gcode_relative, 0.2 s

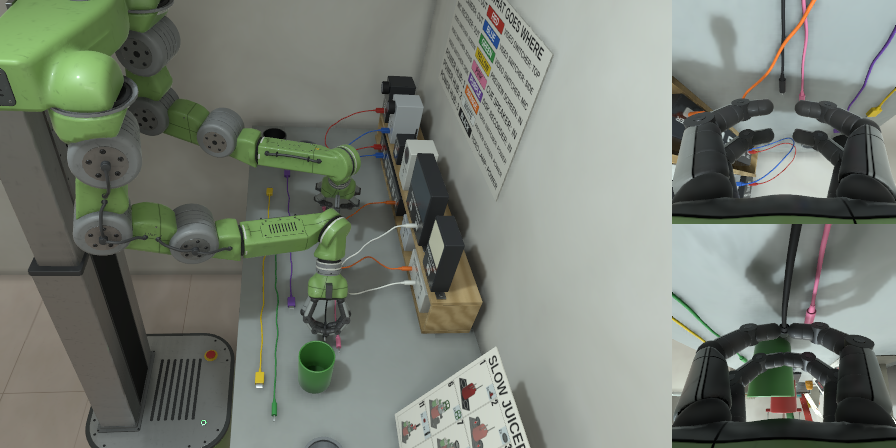R 490 -233 41, -2 -53 -85, 100 -4 0, 6, tips 19 -10 130, 18 12 131, -18 5 132, -18 -5 131. L 547 195 88, 7 46 -89, -99 15 0, 20, tips 18 18 130, 18 -18 130, -18 -18 130, -18 18 131. Base. Camera 366 -958 1070, 12 73 -68, 99 -8 9

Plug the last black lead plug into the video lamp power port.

T1 G91 G1 X-0.3 Y0.0 Z0.3 A0.0 B0.0 C0.0 S0.0
T2 G91 G1 X2.6 Y10.1 Z-12.7 A6.2 B-0.9 C0.4 S20.3
